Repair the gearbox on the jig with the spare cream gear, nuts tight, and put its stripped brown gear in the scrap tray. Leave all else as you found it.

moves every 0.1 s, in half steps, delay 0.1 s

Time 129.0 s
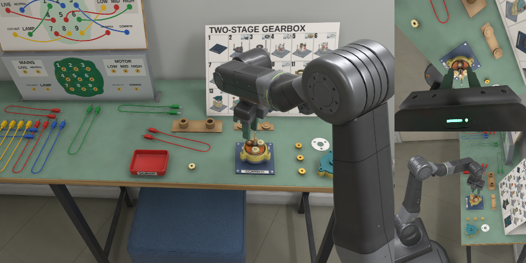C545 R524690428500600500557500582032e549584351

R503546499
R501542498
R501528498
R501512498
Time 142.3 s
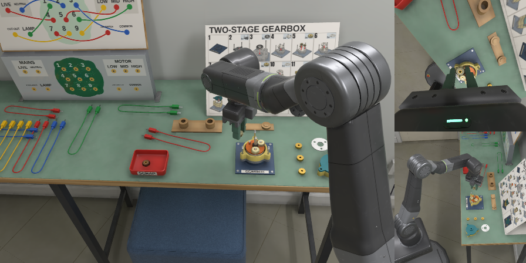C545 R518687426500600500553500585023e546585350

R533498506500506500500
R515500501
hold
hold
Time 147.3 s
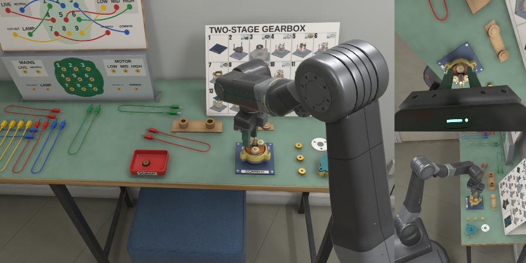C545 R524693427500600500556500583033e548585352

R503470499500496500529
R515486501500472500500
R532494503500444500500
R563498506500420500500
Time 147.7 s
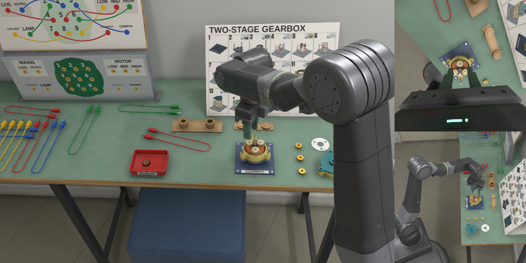C545 R526688428500600500544500590050e550584351

R590500509500404500500
R611500513500396500500
R619498515500394500500
R624498513500394500500
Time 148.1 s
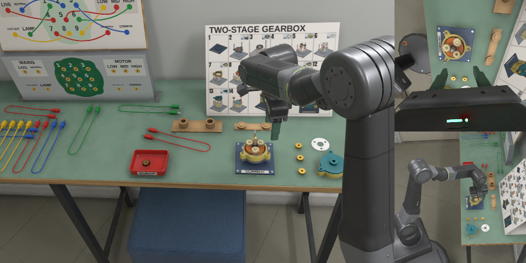C545 R543688430500600500483500599062e556583351

R624500513500394500500
R613508512501394498500
R598518511501396498500
R571536506501410498500
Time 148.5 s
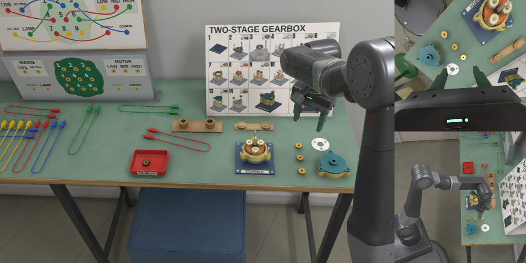C545 R569689433499600500418500557062e566583354

R546550504501430498500
R520558501501460498500
R504554500
R499542497
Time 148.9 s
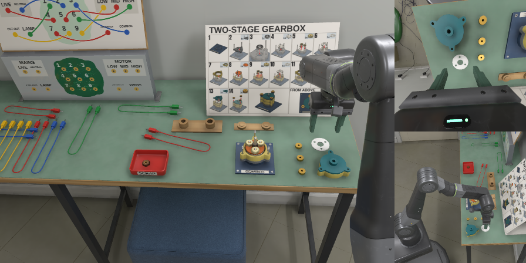C545 R580701435500600500400500508062e569587362

R499524497
R499510497500500500500
hold
hold
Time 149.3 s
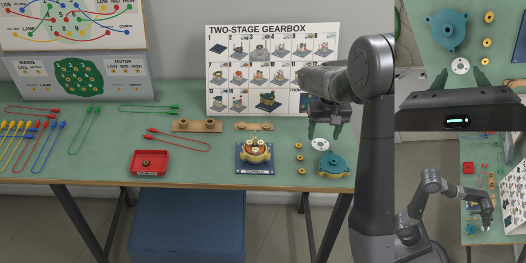C545 R580706434500600500400500508062e569588364

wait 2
R498506499
R498514499500502500500
R501528498
R501534498
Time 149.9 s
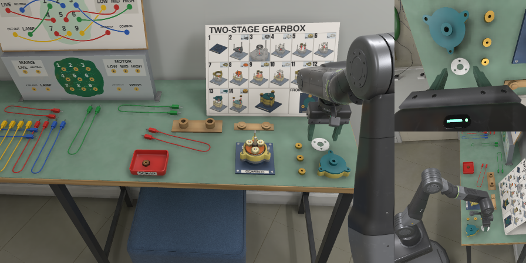C545 R580707435500600500400500508062e569589365

R499530497
R499518497
R499508497
R501502498
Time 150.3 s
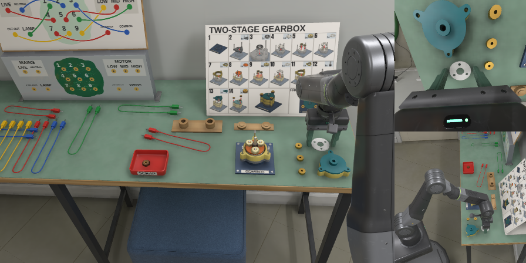C545 R580713435500600500400500509062e569591369

hold
R501498498500500500460
R499498497500500500460
R498498499500500500460
hold
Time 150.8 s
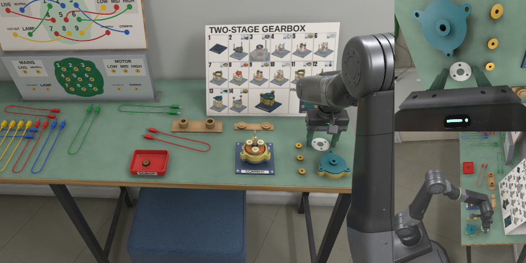C545 R580714435500600500400500509053e569591369

R501500498500500500460
R501500498500500500490
R499498497500500500490
R499498497500500500490
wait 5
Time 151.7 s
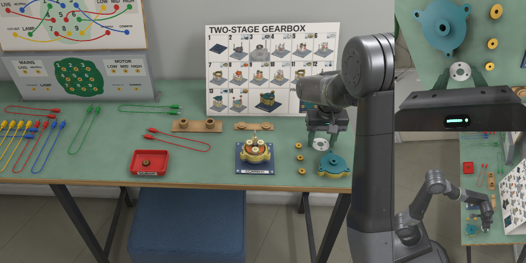C545 R580714434500600499400500509053e569591369

hold
R501486498
R501468498
R499440497
R496416498
R487406495
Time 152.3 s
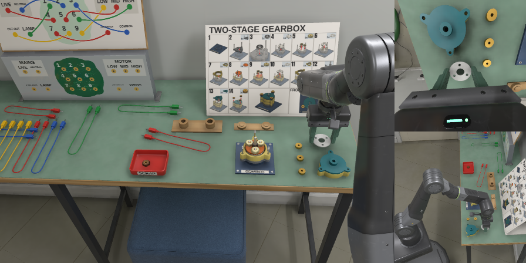C545 R580707435500600500400500509053e569588365

R470410493
R443432488500500500500
R419456482
R399480477
